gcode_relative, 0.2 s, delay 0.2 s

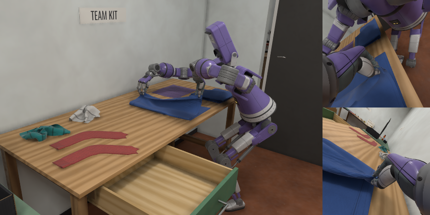R 673 -206 874, 21 19 -96, 71 65 29, 1, tips 16 32 124, 22 48 125, 2 47 125, -13 47 122. L 336 52 925, 11 10 -99, 62 77 15, 0, tips 15 -43 124, 20 -57 126, 4 -54 124, -13 -50 121. Base. Camera 985 1718 1491, -21 -91 -35, -98 22 3

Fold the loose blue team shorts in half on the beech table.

T1 G91 G1 X-5.8 Y-5.6 Z-8.3 A0.8 B-1.1 C0.0 S0.0
T2 G91 G1 X-12.0 Y-11.3 Z-18.4 A-1.1 B1.2 C0.4 S0.0
